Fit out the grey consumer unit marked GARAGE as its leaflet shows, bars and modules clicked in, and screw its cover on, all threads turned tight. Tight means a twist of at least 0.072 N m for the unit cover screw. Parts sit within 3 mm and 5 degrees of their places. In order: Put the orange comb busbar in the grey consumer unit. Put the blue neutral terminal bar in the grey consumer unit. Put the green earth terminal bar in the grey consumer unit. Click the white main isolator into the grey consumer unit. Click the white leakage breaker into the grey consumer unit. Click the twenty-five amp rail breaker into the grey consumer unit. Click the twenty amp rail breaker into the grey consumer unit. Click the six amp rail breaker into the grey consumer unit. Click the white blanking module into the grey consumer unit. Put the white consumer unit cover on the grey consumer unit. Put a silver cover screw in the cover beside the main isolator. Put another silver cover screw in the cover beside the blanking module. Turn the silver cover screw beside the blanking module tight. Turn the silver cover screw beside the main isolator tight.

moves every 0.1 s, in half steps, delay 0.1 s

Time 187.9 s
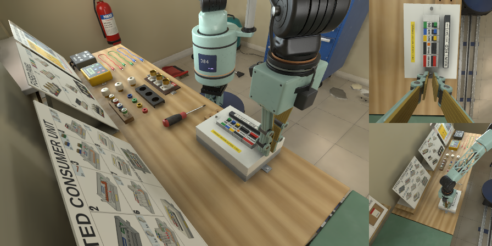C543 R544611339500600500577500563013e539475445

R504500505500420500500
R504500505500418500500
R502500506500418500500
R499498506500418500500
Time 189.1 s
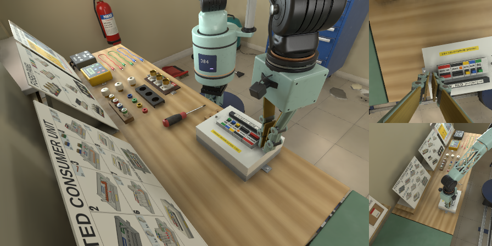C543 R545611341500600500474500596008e539473446

R499500496500584500500
R499500496500582500500
R497500497500582500500
R497500497500582500500
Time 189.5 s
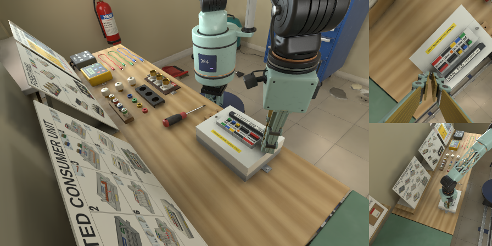C543 R545611340500600500541500591007e539474445

R496500498500584500500
R494500499500584500500
R494500499500582500500
R496500501500582500500
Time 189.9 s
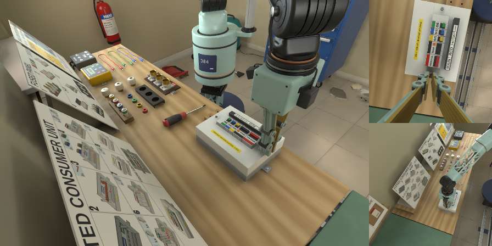C543 R544611339500600500586500550007e538475445

R494500502500582500500
R494500502501582502500
R495500504503582500500
R495500504502582499500
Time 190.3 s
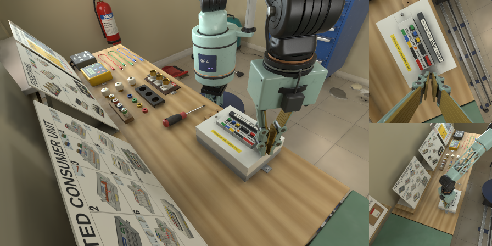C543 R543611338500600499600500499008e537475445

R495500507500584500500
R497500505501582502500
R498500507503582500500
R498500507502574499500
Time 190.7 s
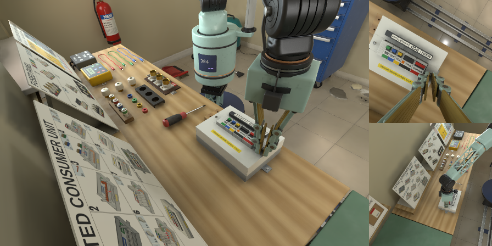C543 R541611339500600500577500436008e537474445

R499500506500546500500
hold
hold
R504500502503492500505
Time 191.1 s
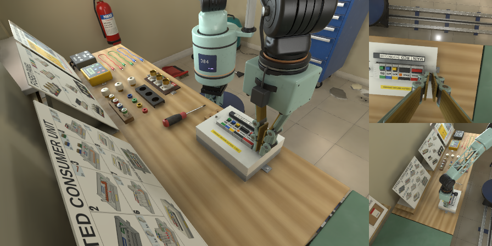C543 R541611339500600499556499417008e536473446

R504500499503464500500
R506500498502434499500
R507502497500420500500
R507502497500416500500
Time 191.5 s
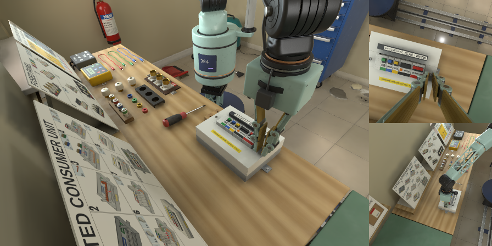C543 R541611339500600500574500433013e537475445

R507502499500416500500
R504500499500418500500
R507500499500420500500
R507500499500420500500
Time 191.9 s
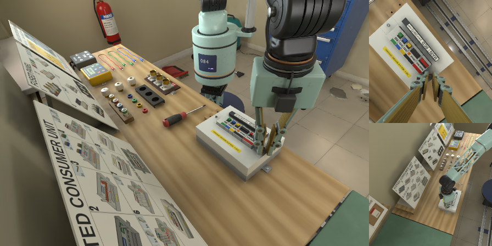C543 R543611339500600500600500496013e538475445

R506500501500418500500
R504500502500418500500
R505500503500418500500
R505500503500418500500
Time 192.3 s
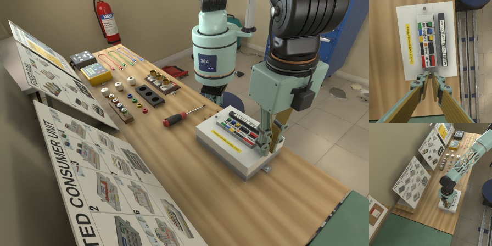C543 R544611339500600500584500554013e538475445

R504500505500418500500
R502500506500418500500
R502498506500420500500
R502500506500418500500
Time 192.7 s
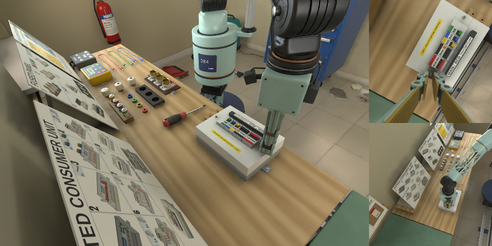C543 R545611340500600500544500590013e539474445

R502500506500418500500
R501500507500420500500
R498498507500418500500
R497500505500420500494
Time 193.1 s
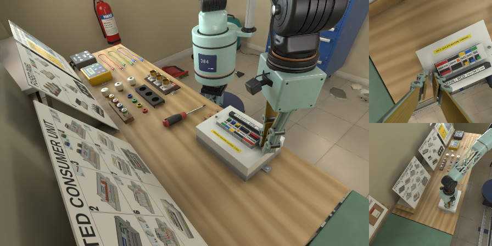C543 R545611341500600499485501599013e539473446

R498500501500468500500
R500500497502532499500
R502500496502572499500
R501500494500584500500
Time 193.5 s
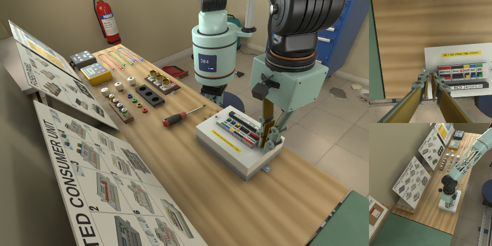C543 R545611341501600500471500596008e538473446

R501500494500584500497
R499500496500584500500
R497500497500582500500
R497500497500582500500
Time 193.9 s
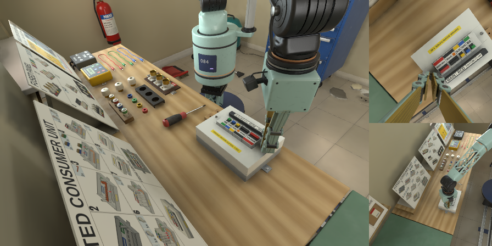C543 R545611340500600500525500597007e539474445

R496500498500582500500
R496500498500582500500
R494500499500582500500
R494500499501582502500
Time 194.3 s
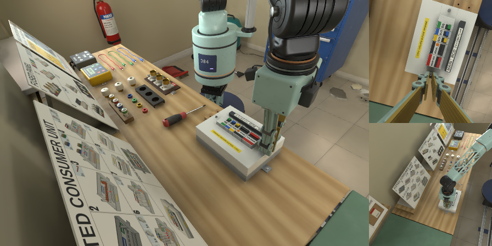C543 R544611339500600500576500565007e538474445

R496500501501582502500
R494500502500582500500
R495500504500582500500
R495500504500582500500
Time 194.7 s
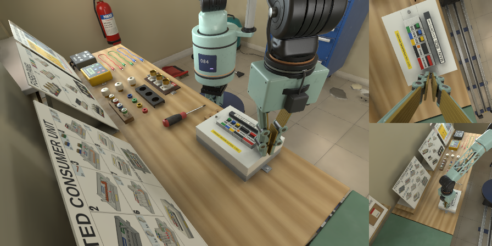C543 R543611338500600500599500510007e537475445

R497500505502582499500
R495500507502582499500
R495500507503582500500
R498500507501582502500
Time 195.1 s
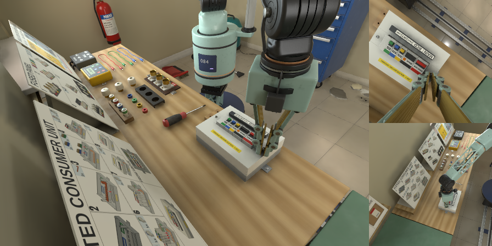C543 R541611339500600499583499444007e536474445

R499500506501552502506
R504500502502488499500
R507500499502436499500
R509500498500416500500
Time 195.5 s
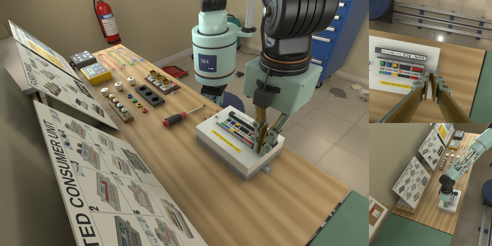C543 R541611339500600499568500426007e536474445

R507502497501414502500
R506502498501416502500
R507500499500418500500
R507500499500418500500
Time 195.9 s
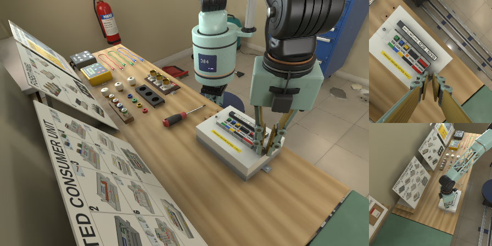C543 R542612339500600500598500480014e537475445

R506500501500418500500
R506502501500418500500
R505498503500420500500
R505500503500420500500
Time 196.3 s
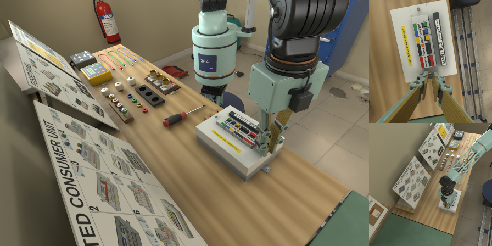C543 R544612339500600500592500540013e538475445

R504500505500418500500
R504500505500418500500
R504500505500420500500
R502500506500418500500
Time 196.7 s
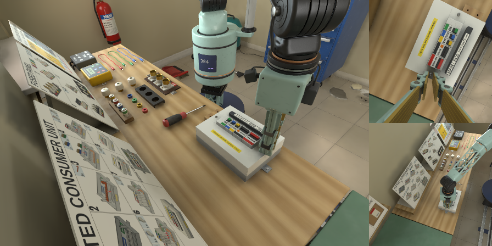C543 R545611340500600500546500589014e539474445

R501500507500418500500
R501498507500418500500
R499498506500418500500
R498500507500420500500
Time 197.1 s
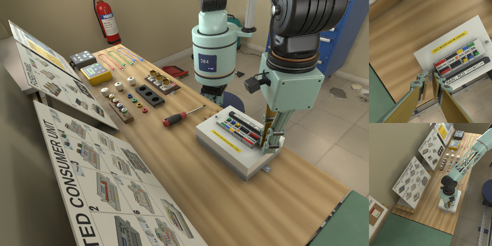C543 R545611341500600500486500599013e539473446

R497500505500434500494
R500500500500494500500
R502500496500552500500
R502500493502580499500
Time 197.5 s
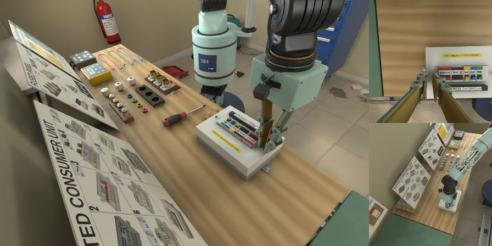C543 R545611342500600499457501590013e539472447

R501500494502582499500
R499500496500582500500
R499500496498582501497
R497500497500582500500
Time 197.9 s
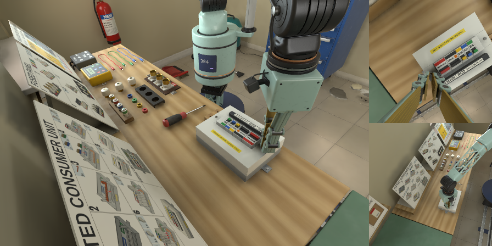C543 R545611340500600500515500599008e539474445

R496500498500582500500
R496500498500584500500
R494500499500584500500
R494500499500582500500
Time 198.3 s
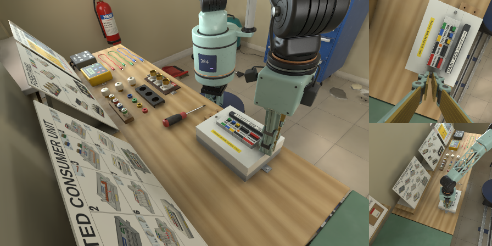C543 R544611339500600500575500566008e538475445

R494500502500582500500
R494500502501582502500
R494500502501582502500
R495500504501582502500
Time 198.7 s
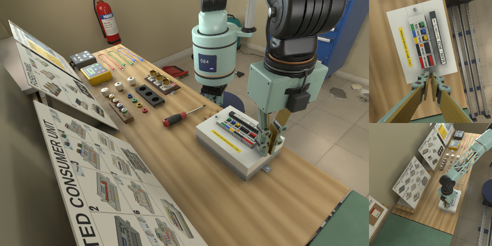C543 R543611338500600500599500512008e538475445

R494500505500582500500
R495500507502582499500
R495500507502582499500
R496500508503582500500
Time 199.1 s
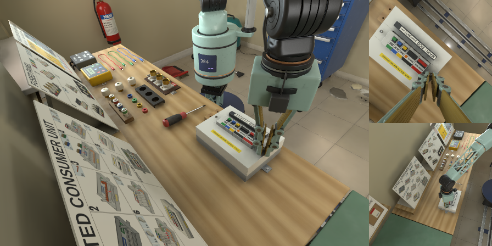C543 R541611338500600499588499453008e536474445

R499500508501582502500
R501500507501556502500
hold
R503500503
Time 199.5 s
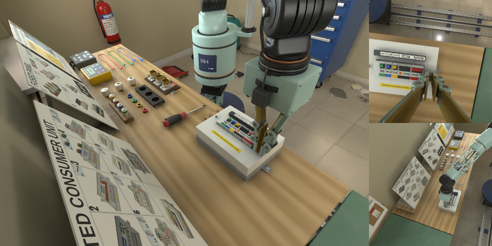C543 R541611339500600499557499418008e536474445

hold
R503500503502498499505
R504500502502472499500
R507500499502438499500
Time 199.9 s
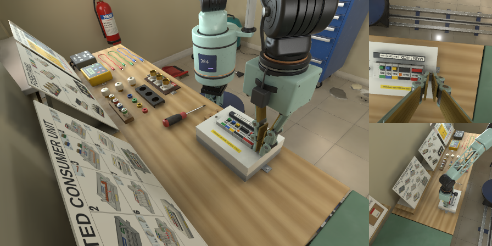C543 R541611340500600500562500422013e536474445

R506502495500420500500
R506500495500418500500
R506500498500418500500
R506502498500418500500
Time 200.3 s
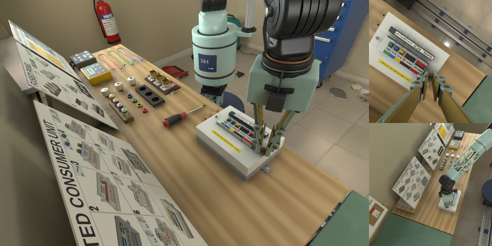C543 R542611339500600500596500471013e537475445

R507500499500418500500
R507500499500420500500
R506500501500418500500
R504500502500418500500
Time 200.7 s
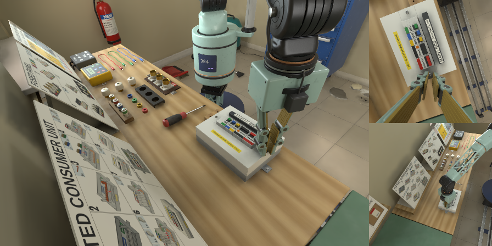C543 R544611339500600500595500531013e538475445

R505500503500418500500
R507500505500420500500
R504500505500420500500
R502500506500418500500
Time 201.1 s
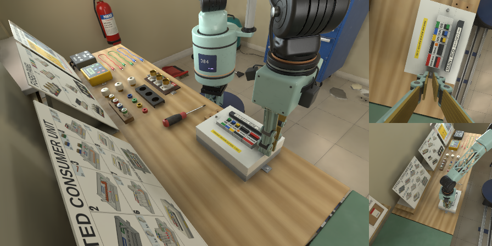C543 R545612339500600500560500580013e539474445

R502500506500418500500
R502500506500418500500
R501500504500418500500
R499498506500418500500
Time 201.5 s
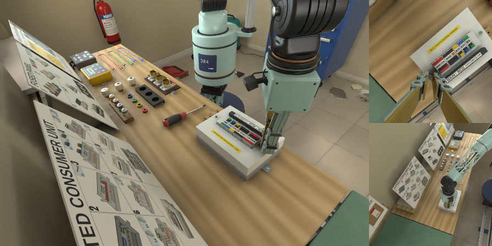C543 R545612341500600500511500599013e539474445

R499500506500418500500
R498500507500420500500
R498500504500456500494
R500500500500520500500
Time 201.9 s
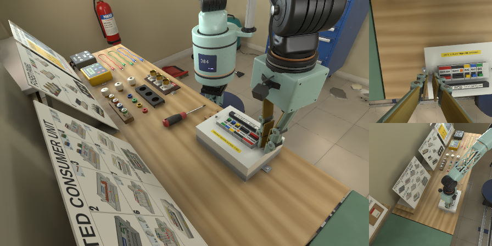C543 R545612342500600500454500589013e539472446

R502498496500566500500
R501500494500582500500
R499500496500582500500
R499500496500582500500
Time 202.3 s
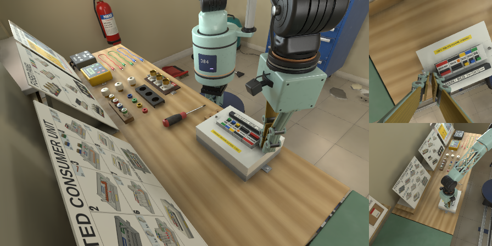C543 R545612340500600500506500600008e539473446

R499500496500584500497
R497500497500584500500
R496500498500582500500
R496500498500582500500
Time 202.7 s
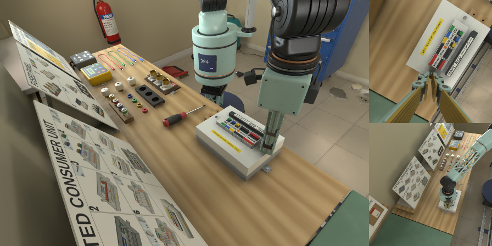C543 R545612339500600500562500578007e538475445

R494500499500582500500
R494500499500582500500
R494500502500582500500
R494500502500584500500
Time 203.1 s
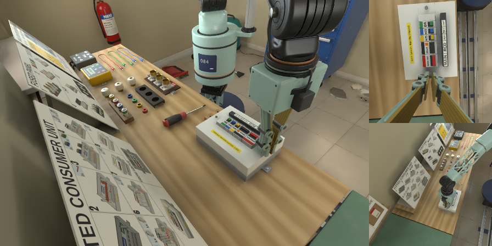C543 R543612338500600500596500528007e538475445

R495500504501584502500
R495500504501582502500
R495500507502582499500
R495500507502582499500
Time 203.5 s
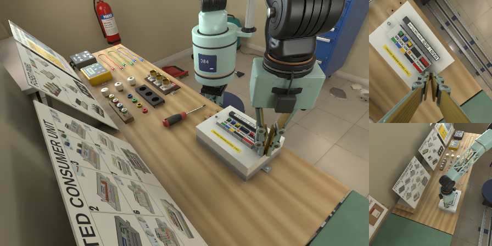C543 R542612338500600499595500468007e537475445

R496500508503582500500
R498500507501582502500
R499500506501562502506
R503500503503502500500
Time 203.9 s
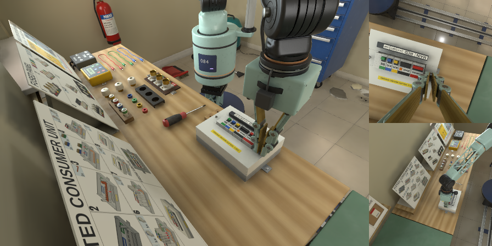C543 R541612339500600499563500422007e537474445

R507500499502444499500
R507502497500420500500
R507502497500416500500
R506500498500416500500
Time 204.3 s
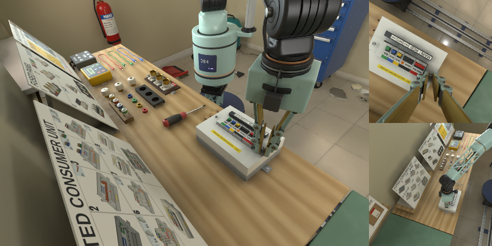C543 R542612339500600500589500455014e537474445

R504500499500418500500
R506500501500420500500
R507500499500418500500
R507500502500418500500
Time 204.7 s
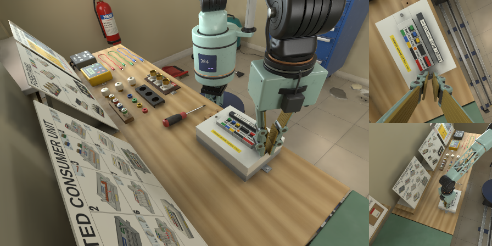C543 R543612339500600500598500522013e538475445

R505500503500418500500
R505500503500418500500
R505500503500418500500
R504500505500418500500
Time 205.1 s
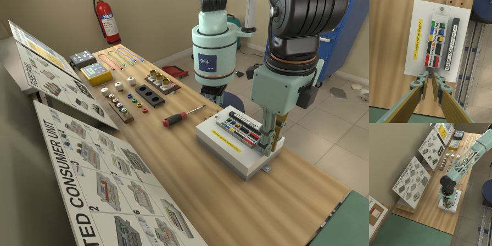C543 R545612339500600500567500574013e538474445

R502500506500420500500
R502500506500420500500
R502500506500418500500
R499498506500418500500
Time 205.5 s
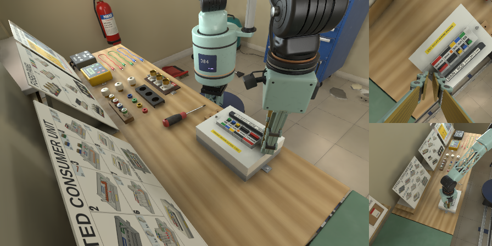C543 R545612341500600500512500599014e539473446

R499498506500418500500
R499500506500418500500
R499500506500426500494
R498500501500480500500
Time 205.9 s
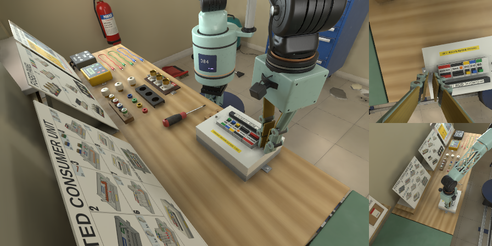C543 R545612342500600500455500589013e539472446

R499500498500544500500
R501500494500576500500
R501500494500584500500
R499500496500584500497
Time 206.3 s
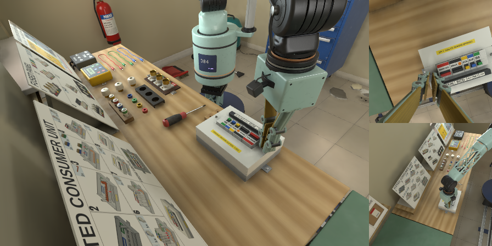C543 R545612341500600500497500600008e539473446

R499500496500582500500
R497500497500582500500
R497500497500584500500
R496500498500584500500
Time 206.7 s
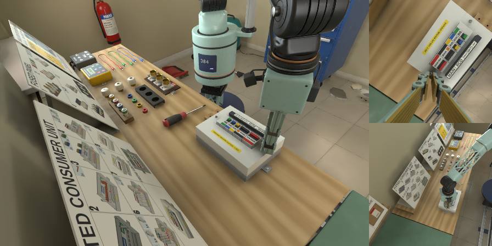C543 R545612339500600500548500588007e539474445

R494500499500582500500
R494500499500582500500
R494500499501582502500
R494500502501582502500
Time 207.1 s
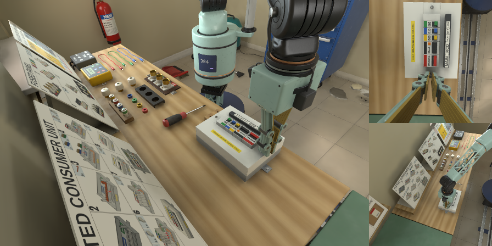C543 R544612338500600500593500537007e538475445

R494500502500582500500
R494500505500582500500
R494500505502582499500
R495500507503582500500
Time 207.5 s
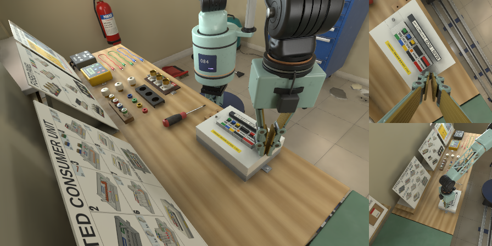C543 R542612338500600499599500484007e537475445

R495500507503582500500
R498500507501582502500
R498500507500582500500
R501500507502560499500
